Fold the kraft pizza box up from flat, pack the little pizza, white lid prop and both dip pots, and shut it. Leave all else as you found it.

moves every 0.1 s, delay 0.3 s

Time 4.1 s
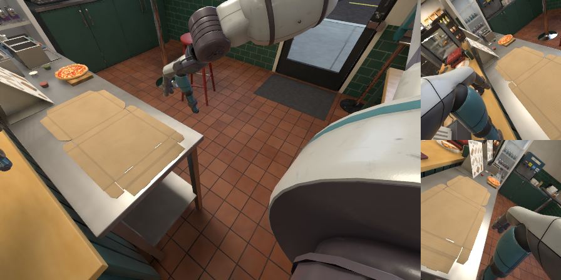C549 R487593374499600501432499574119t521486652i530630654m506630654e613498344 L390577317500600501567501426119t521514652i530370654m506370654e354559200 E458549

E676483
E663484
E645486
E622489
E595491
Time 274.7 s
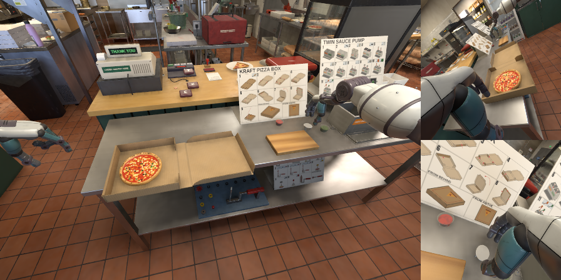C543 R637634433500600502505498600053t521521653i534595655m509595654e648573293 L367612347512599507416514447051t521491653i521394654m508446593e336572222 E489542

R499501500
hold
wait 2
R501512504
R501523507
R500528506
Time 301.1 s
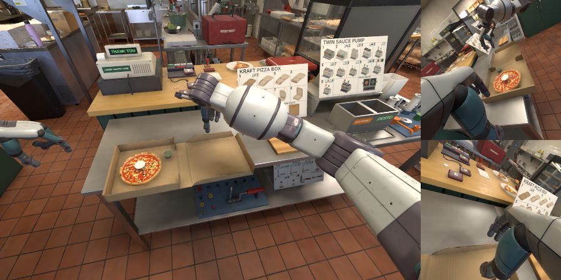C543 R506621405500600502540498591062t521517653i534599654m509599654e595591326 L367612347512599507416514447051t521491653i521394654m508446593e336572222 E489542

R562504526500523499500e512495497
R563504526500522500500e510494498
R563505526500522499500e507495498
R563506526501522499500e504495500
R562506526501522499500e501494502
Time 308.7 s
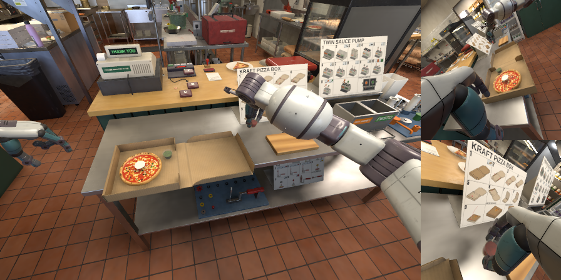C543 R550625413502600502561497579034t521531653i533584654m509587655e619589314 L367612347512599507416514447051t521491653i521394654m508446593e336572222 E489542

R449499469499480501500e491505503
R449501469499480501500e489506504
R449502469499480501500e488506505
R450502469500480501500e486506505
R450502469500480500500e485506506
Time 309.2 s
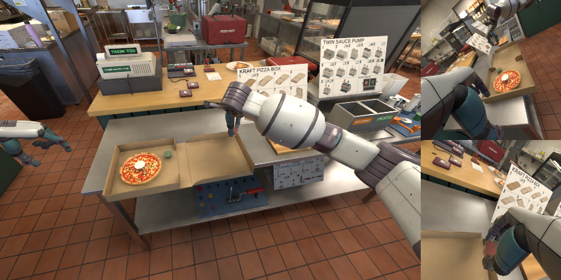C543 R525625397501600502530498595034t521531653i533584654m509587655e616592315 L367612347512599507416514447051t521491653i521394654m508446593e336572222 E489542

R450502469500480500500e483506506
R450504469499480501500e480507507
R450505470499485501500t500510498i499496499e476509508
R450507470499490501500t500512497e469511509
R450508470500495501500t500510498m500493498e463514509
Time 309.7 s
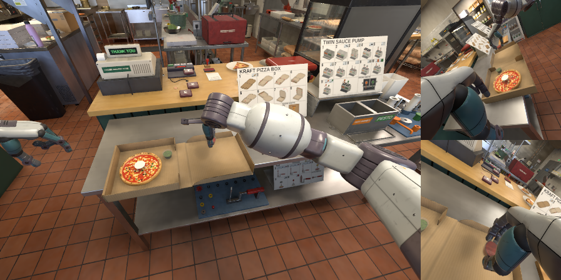C543 R499627382501600502495498600034t521531653i533584654m509587655e608595318 L367612347512599507416514447051t521491653i521394654m508446593e336572222 E489542

R451511470t500508498i500497499e460516507
R453517471t500508499m500494498e459518505
R457520474e461517502
R467526479t501511498m499493498
R477527486t501513497i499497499
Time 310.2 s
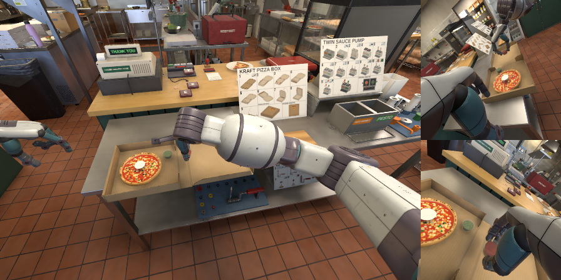C543 R475631367500600502479498598034t521530653i533584654m509586655e592601322 L367612347512599507416514447051t521491653i521394654m508446593e336572222 E489542

R487526492i499496499m500492497
R493522495t500508498i499498500m500494498
R497518498
R499514500t500506499m500496499
Rt500502500i500499500m500498500
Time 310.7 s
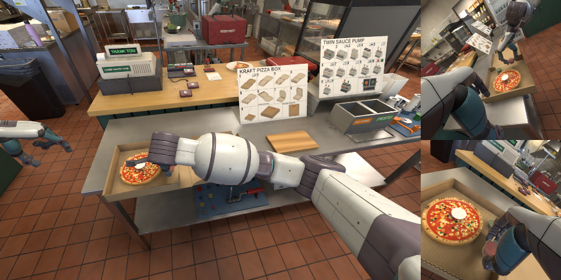C543 R459643358500600502479498598034t521531653i534584654m509586654e578609321 L367612347512599507416514447051t521491653i521394654m508446593e336572222 E489542

R500503500t500501500i500500499m500501500
Rt501500500i500501500e502497502
Rt501500500m500501500
Rt500499500i500502500m500501500
Rt500497500i500503500m500503500
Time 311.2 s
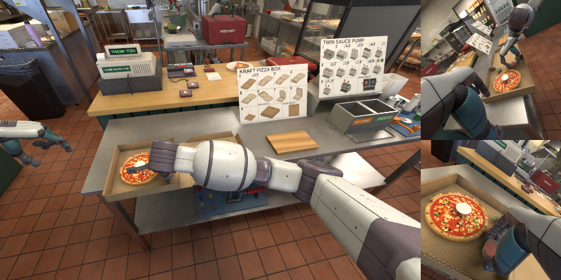C543 R458648357500600502479498598036t521529653i533584655m509587655e578612320 L367612347512599507416514447051t521491653i521394654m508446593e336572222 E489542

Rt500492500i500507500m500507500
Rt500491500i500509500m500508500
Ri500508500
Rt500497500
hold
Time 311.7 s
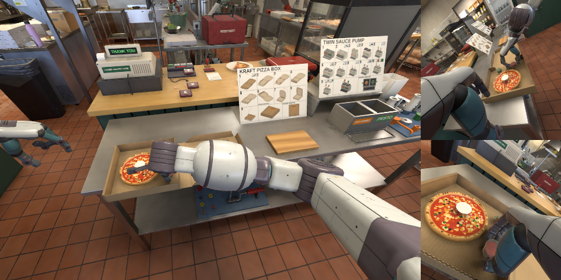C543 R458649357499600502479498598043t521526653i533588654m509591655e578611320 L367612347512599507416514447051t521491653i521394654m508446593e336572222 E489542

hold
hold
R500489500 L509510513501504498500i500499500
R501477500t500499500i500501500m500501500 L518521527502508496500t500502500i500497500
R505463502500499500500t500495500i500505500m500505500 L525532539503513493500e520529550
R513458504500498500500i500506500m500506500 L524535542503516492500
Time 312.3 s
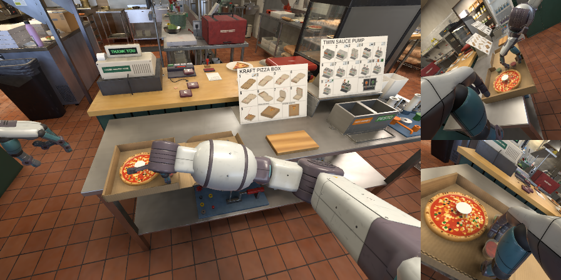C543 R458648357499600502479498598057t521519653i533596654m509597655e578611320 L367612347512599507416514447051t521491653i521394654m508446593e336572222 E489542

R529457505503493503500t500496500m500504500e537478503 L523536539503516492500
R544463504507487506500t500498500e565478492 L520535532503515494500
R558473505509483507500e586479478 L515531522503511495500
R562483505509482508500e592480466 L510527514502508497500
R562491506508483508500e592477457 L504524507501505499500
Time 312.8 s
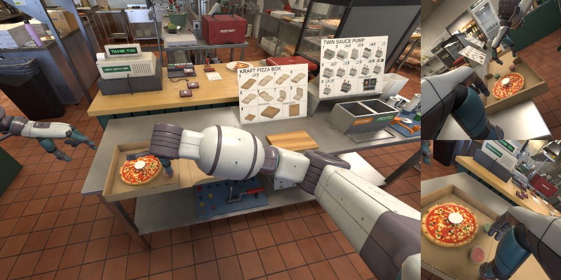C543 R463632358498600504475496597066t521515653i534602654m509602655e584604323 L379626363525596507409526467054t521492653i521391654m508446593e347585244 E489542

R560495505508483508500e587473451 L501520503501502500500
R561498505508483508500e583467445 L499513501
R563501505508483509500e577461442
R565503505508482509500e569454441
R566507505508482509500e558449444
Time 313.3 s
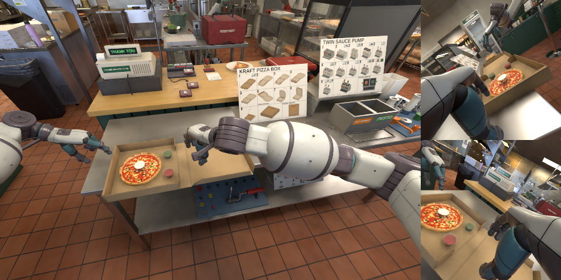C543 R491622362483597517451477584067t521514653i533602654m509602655e626593306 L383640371532594507408533480054t521493653i521391654m508446593e356592257 E489542

R554506505506485507500e540456458
R533504503504491505500e522472476
R515504502501496503500
R510504502501497502500
R510502502501497502500
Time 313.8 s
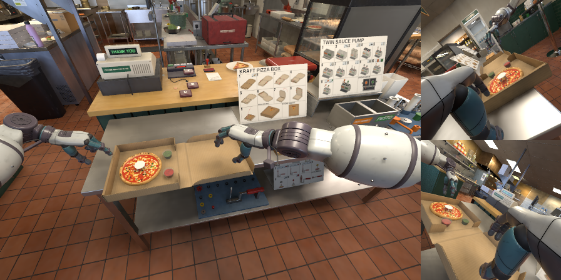C543 R521623364465591524433458562068t521514653i533602654m509602655e657571280 L383641371532595507408532480054t521493653i521391654m508446593e356592257 E489542

R511502500501497501500
R511503500501497501500
R510503500501497501500
R510503500501497501500 L500501500
R510502500501497501500
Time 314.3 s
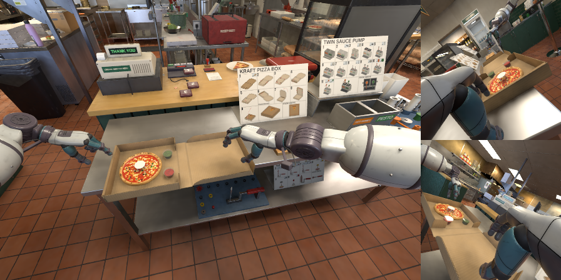C543 R528624365460588524431454556068t521514653i533602654m509602655e661565276 L383641371532595507408533480054t521493653i521391654m508446593e356592257 E489542

R510502501501497501500
R510502501501497502500
R510502501501497502500
R511504500501497502500
R511505500502497502500
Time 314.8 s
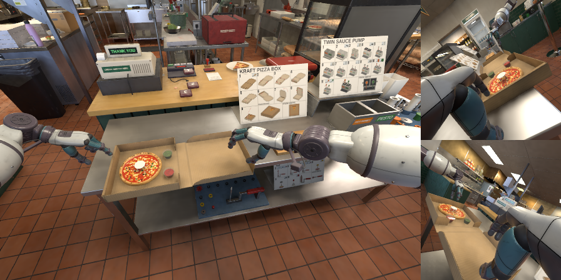C543 R533625365457587524429451551068t521514653i533602654m509602655e663560274 L383641370532595507408532480054t521493653i521391654m508446593e356592257 E489542

R512507500502496502500
R512506501502496502500
R512506501502496502500
R512506501502496502500
R511506501502496502500
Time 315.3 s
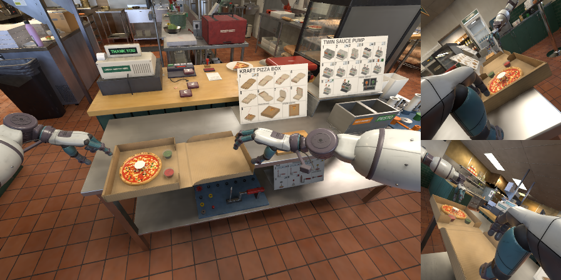C543 R539627365453585524429448546068t521514653i533602654m509602655e664563270 L383641370532595507408533480054t521493653i521391654m508446593e356592257 E489542

R512506501502497501500
R512506501502497501500
R512516500502496502500
R511536499503494503500e495526496
R507550498503494503500e490538497
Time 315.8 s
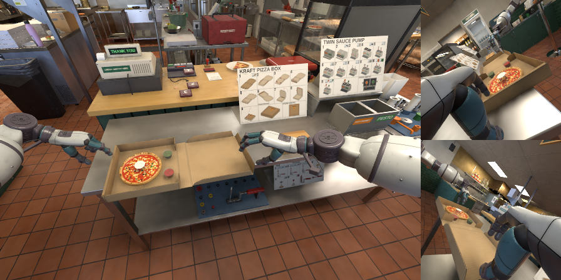C543 R544629365449583524427444540068t521514653i533602654m509602655e665568265 L383641370532595507408533480054t521493653i521391654m508446593e356592257 E489542

R497549498502496502500e487544496
R487537498e486541497
R480522499e487532500
R478508502e489522503
R477499504e490516506
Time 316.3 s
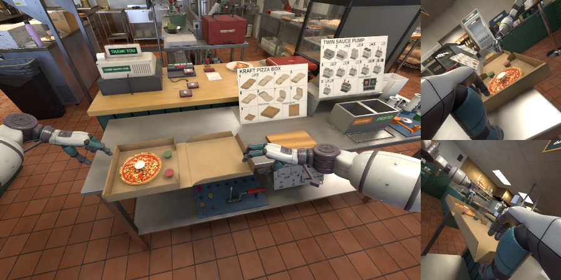C543 R548646365444580523427440531068t521514653i533602654m509602655e662582263 L383641371532595507408532480054t521493653i521391654m508446593e356592257 E489542

R481497504e492512506
R489498503
hold
hold
hold
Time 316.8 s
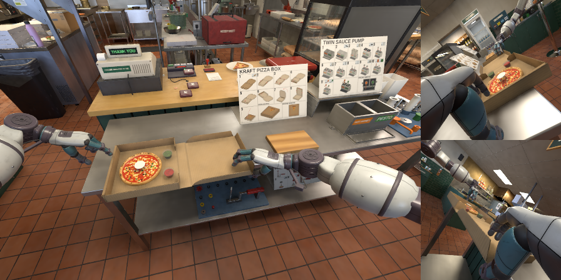C543 R538652366444580523426440531068t521513653i533602654m509602655e656594265 L383641371532595507408532480054t521493653i521391654m508446593e356593257 E489542

R500498499 L498504502
R500493500 L496508504
R497480500500498499500 L497510504
R493467500500496499500 L499509502
R490459500500495499500 L500509500
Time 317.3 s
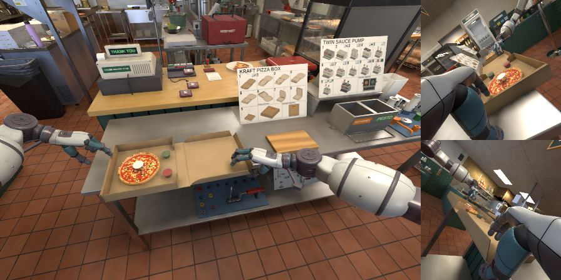C543 R537651366444580523426440531068t521513653i533602654m509602655e656595265 L383641371532595507408532480054t521493653i521391654m508446593e356593257 E489542

R489459500499494499500t501502500e503478515 L499510499
R487460503499493499500e499481519 L500510500
R484462507499492498500 Li501502501
R482463509499491498500t501503500 Li502504501
R481463510499491498500
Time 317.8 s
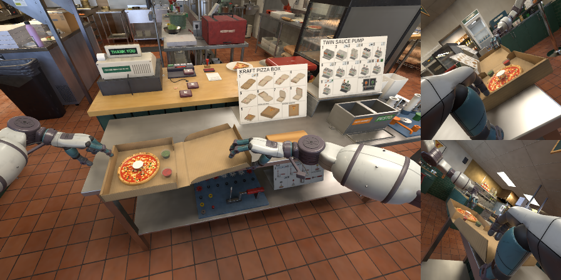C543 R534636366444581520424441526069t521512653i533602654m509602655e657586270 L382645372533594508408533480055t521493653i520389654m508446593e358594259 E489542

R480464511499492498500 Li502506501
R477465511500492497500t500502501e484496529 L501507500
R474467511500493497500e482495531 Li501507501
R472468511500494497500
R472469511499494497500
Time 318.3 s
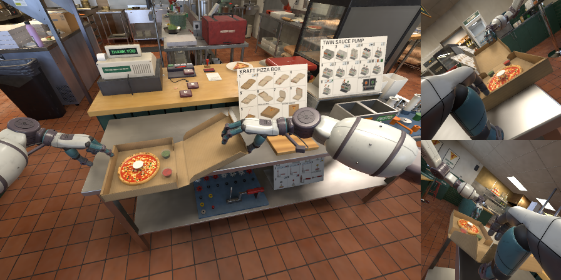C543 R525617369445583511419444516068t522514653i533602654m509602655e653583282 L382645372534594508408535480056t521493653i521388654m508446593e358594260 E489542

R472469510500494497500t499502500 Li502507501
R470471507500494497500 Li502508501
R467474503500495497500t499501499e477492529
R465475500500496497500
R463476498500496497500 Li501509501
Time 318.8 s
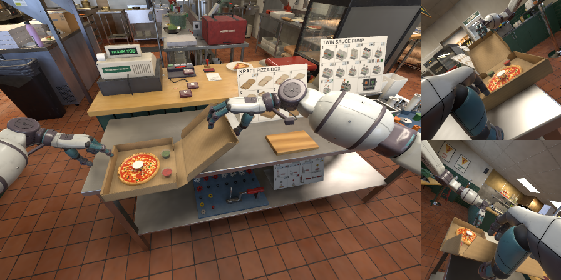C543 R512601374448585504415448506067t522514654i533602654m509602655e642581297 L382645372534594508408535480055t521493653i521389654m508446593e358594259 E489542

R463476497500496497500
R463478496500496496500
R462482495500496496500e472488525
R460485493501495497500e471489524
R459488492501495498500e470491523 Li502509501
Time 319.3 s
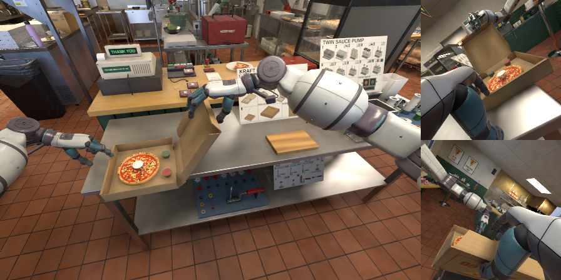C543 R495588373452588499412452499068t521514653i533602654m509602655e630577311 L382645372534594508408535480055t521493653i521390654m508446593e358594259 E489542

R458490491500496498500
R458490491500496497500
R458490491501496497500i500499500
R458496491501496498500e466493518
R458499490500497498500e467494516
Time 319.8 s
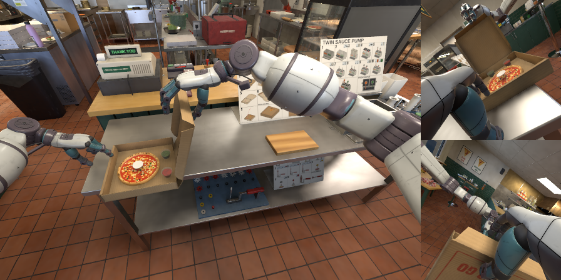C543 R475581369458590496410457492067t521514653i533602654m509602655e615573324 L382645372534594508408535480054t521493653i521391655m508446593e358594260 E489542

R458502490500497498500m500499500e466495515
R458503491501497498500i500498500m500498500e465497514
R459507492501498499500t501504500e467499512
R460511492500499499500t501507500i500497500m500498499e469501509
R462514493500500499500e470503508
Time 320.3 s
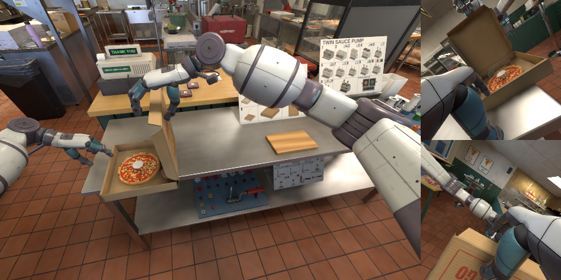C543 R455579364462592494409462486067t521514653i533602654m509602655e597570333 L382645372534594508408535480054t521493653i522391655m508446593e358594260 E489542

R463515493501500499500t500506500i500497500m500497500e471502507
R468516494501500497500t500505500i500497500m500497500
R474515495502500495500t500504500i500497500m500497500
R478514496502501494500t500504500i500497500m500497500
R479515496502501493500t500504500i500497500m500497500
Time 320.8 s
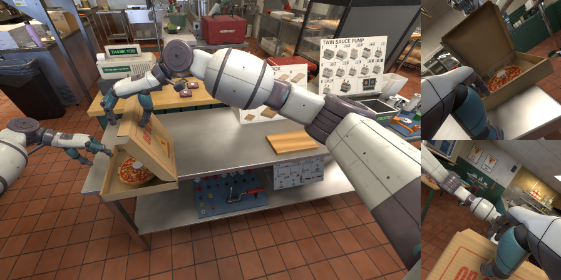C543 R435584360465593493408464484058t522520653i533598654m509599654e581570338 L382645372534594508408535480054t521493653i522391655m508446593e358594259 E489542

R479515497501500493500t500504500i500497500m500497500
R479517497502500492500t500505499i500497500m500497500 Li501508501
R480519498502500490500i500497500e473486504
R481521497503500489500t500498500i501500500m500500501
R482523497503500489500t500496501
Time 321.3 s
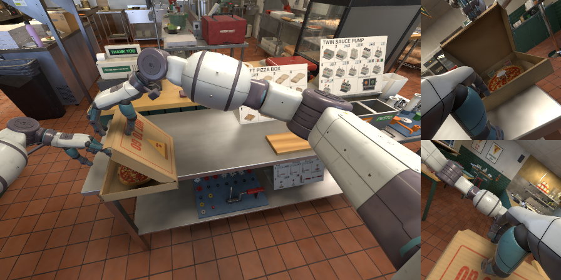C543 R424591357475597495405475483049t521524653i533593654m509594654e568567341 L382644372534594508408535480054t521493653i522391655m508446593e358594259 E489542

R484525498502500489500t500495501i500502500
R487525499502501490500
R490526500502501490500
R491527499502500491500e478495500
R492527500502500491500m500499499 Li501509500
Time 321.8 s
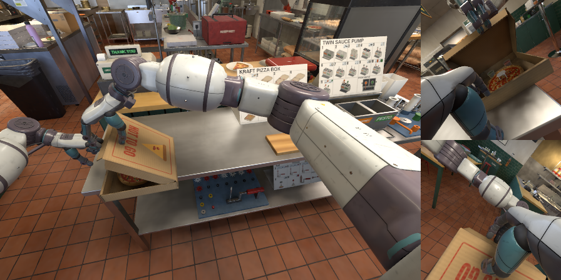C543 R416602356493600498402493482050t521523653i534593654m509593655e554562342 L382645373534594508408535480054t521493653i521391655m508446593e358594260 E489542

R494527501502500492500
R495528500502500492500t500501500i500499500m500498499
R497529501502500492500
R495528501502500491500t500504499
R495528501502500491500t501507499i500497500m500497499
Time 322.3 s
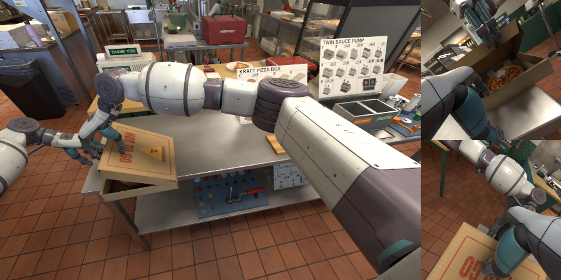C543 R412615355509600501402509483052t521521653i534594654m509594654e542560342 L382645372534594508408535480054t521493653i521391654m508446593e358594260 E489542

R493528500502500491500t500505499e476500495 Li502508501
R495529500502500493500e480502495
R496526501502500495500i499496499m500496499
R498518501t500503500i499497499
R500508501500500500500t500504500
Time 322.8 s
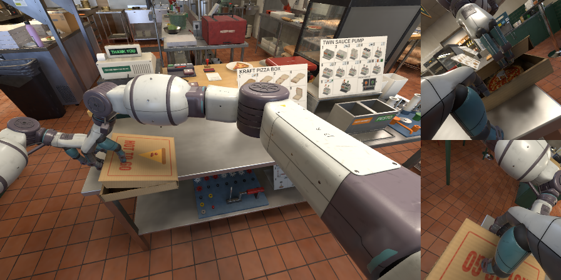C543 R411628355525597504405525483048t521526652i534594655m509595654e531562340 L382645372534594508408535480054t521493653i521391654m508446593e358594260 E489542

Rt500503500i500497500
Rt500502500i500497500m500497499
Rt500501500i500498500 Li501509501
Rt500500501m500498500
R499503501499500506500t500503500i500496499m500496499
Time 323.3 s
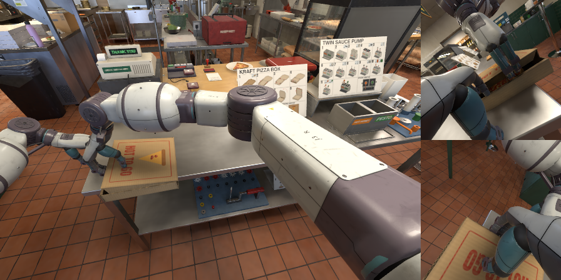C543 R410635355530595506406531483046t521528652i533594654m509595654e526563339 L382645373534594508408535480054t521493653i521390655m508446593e358594260 E489542

R497505501497500512500t500504499
R497506501497500515500t500504499 L499503500i502510500
R497504501497500515500t500501500i500498500m500497500 L497496499
R497504500497500514500t500499500i500499500m500499500 L488489496498497503500
R497504500497500513500t500499500i499500500m499499499 L477485491498493504500
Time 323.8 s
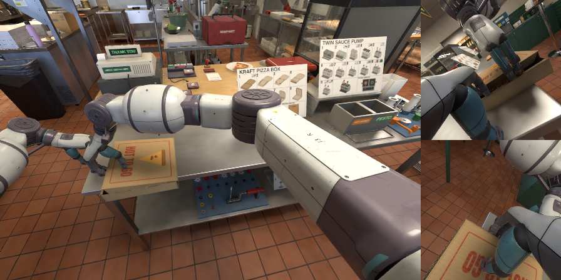C543 R408636354522597504404523483050t521524653i534594654m509595655e529566339 L382645373534594508408535480054t521493653i521391655m508446593e358594260 E489542

R497504499497500514500t500499500i500501500m499500499e523521499 L472481486497486505500i499496500
R497504499497500516500t500498500i500502500m499502500e524524497 L475479483496481505500i498492500
R498504498498500513500m500502500 L479476481496478505500i498492500
R499501500 L482473480497478505500e473475451
R499492499 L484475478497478506500i500498500
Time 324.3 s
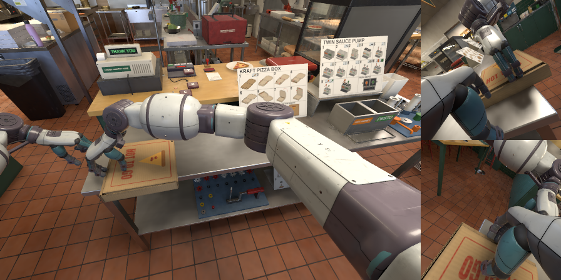C543 R406638354501600500402501482055t521520653i534595655m509595654e539574338 L373638368527596508410528467051t521493653i522397655m508446593e353590252 E489542

R499480500i500501500 L484475478496477505500
R504469495t500496500i500504500m500504500 L486475478496477505500
R512465489500498500500t500493500i500508500m500507500 L487474478496478505500
R524472478500496499500t500491500i500509500m500509500e525484507 L488471478497481505500
R535484467500495498500e534488505 L488468480498486503500
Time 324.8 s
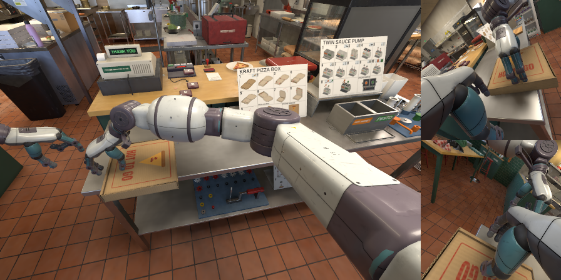C543 R405633354493600499402493482057t521519653i534597654m509597654e544578338 L364626358513599509428516433054t521493653i521391655m508446593e340579229 E489542

R543500460500494497500e540496502 L491476486499492502500
R545507459500493497500e540502498 L495488494
R544516460499493497500e538506496 L499500499
R543522462499493497500e536509495
R537531471499494497500e529513494
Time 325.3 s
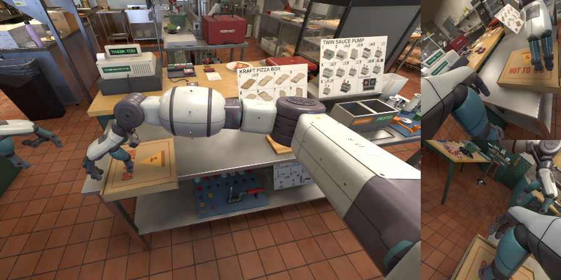C543 R420624339495600500403495475076t521510653i534606655m509606654e557571340 L357612349504600508446509416054t521493653i521391655m508446593e334566214 E489542

R529541481499494497500e519518493
R516542495499496498500
R506539504
R500526510500499499500
R498513511
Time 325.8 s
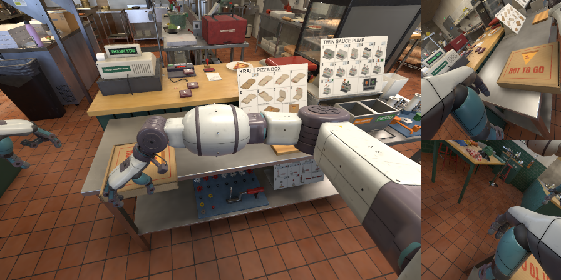C543 R437636325499600500406499466076t521510653i534606655m509606654e574576337 L357612349505600507446509416054t521493653i521391655m508446593e333565213 E489542

R497503511
R497501511
R496500516
R495501522500501500500
R494501526e491497502
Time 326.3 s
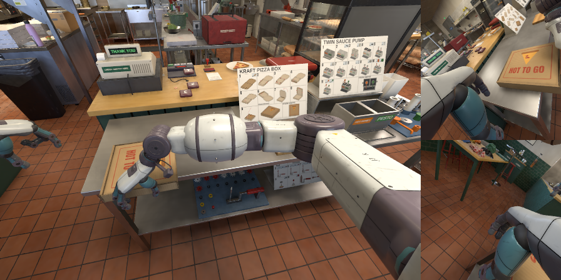C543 R439647329500600500407500464076t521510653i534606655m509606654e573582336 L357612349505600507446509416054t521493653i521391655m508446593e334565213 E489542

R493501527
R493500528
R494501526t499500500
R496499514
R500496498
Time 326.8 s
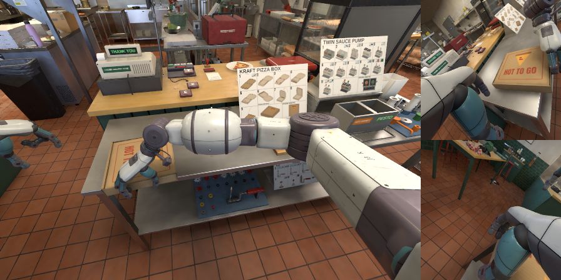C543 R436647341500600500407500464076t522510653i534606655m509607654e570581336 L357612349505600507446509416054t521493653i521391655m508446593e334565213 E489542

R508486487500502500500
R515472484500505500500e523482503
R527465487500512500500
R538467491500519500500
R547473496500524500500
